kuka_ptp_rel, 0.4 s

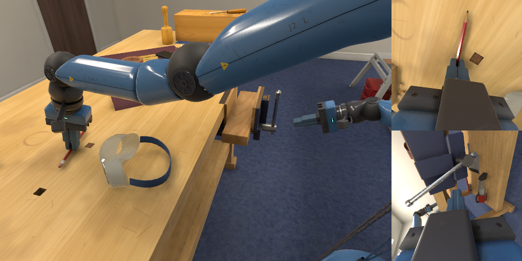R joints -4 -15 98 66 -43 13, 477 -52 761, 65 66 -37, -26 -26 -93, 0. L joints 39 53 38 -2 -76 -68, 610 651 841, 18 18 -97, -47 -85 -24, 6. Torso joints 618. Camera -47 595 1253, 75 -36 -56, -45 -89 -3

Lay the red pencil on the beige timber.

R: PTP_REL {A1 -0.10, A2 0.09, A3 -0.09, A4 -0.13, A5 0.09, A6 0.13}
R: GRIP(0.5)
L: PTP_REL {A1 0.04, A2 -0.01, A3 8.16, A4 0.06, A5 -8.20, A6 -0.27}
L: GRIP(0.4)
